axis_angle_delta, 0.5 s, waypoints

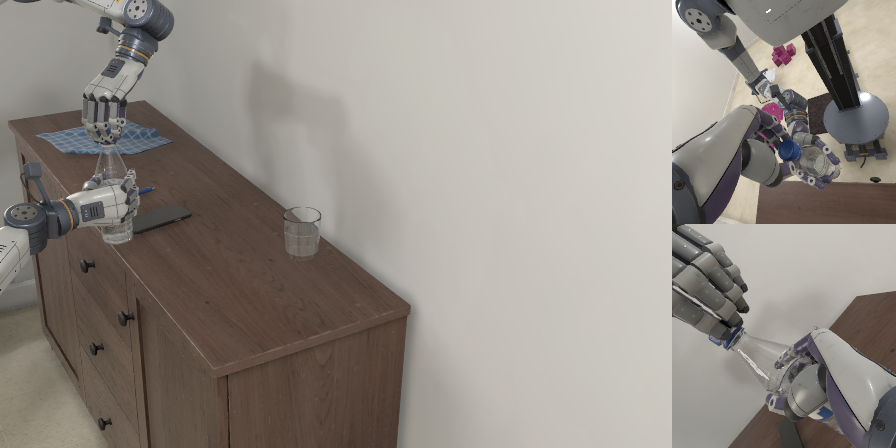R 462 -30 215, 65 76 3, 76 -65 5, 28, tips 16 13 123, 22 63 128, 2 49 126, -12 54 121, -27 67 109. L 436 -49 315, 0 -1 -100, 92 39 0, 23, tips 15 -27 124, 21 -68 125, 4 -63 125, -12 -60 122, -28 -62 109. Camera -20 -1519 882, 49 75 -44, 85 -53 3

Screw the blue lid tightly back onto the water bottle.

right position: -0.5 0.5 0.1; rotation: 0.01 -0.01 1.00 12.3; gripper: 1.4; thumb: 0.4 3.4 -0.7; index: -0.3 -3.4 -1.3; middle: 0.3 -1.2 -0.6; ring: 0.1 -0.3 -0.1; little: 0.0 0.0 0.0
left position: -0.1 0.1 -0.1; rotation: 0.01 0.00 -1.00 57.8; gripper: 0.8; thumb: 0.0 -0.9 -0.2; index: 0.0 0.8 -0.2; middle: 0.0 0.3 -0.1; ring: -0.1 0.0 0.0; little: 0.1 0.0 0.0
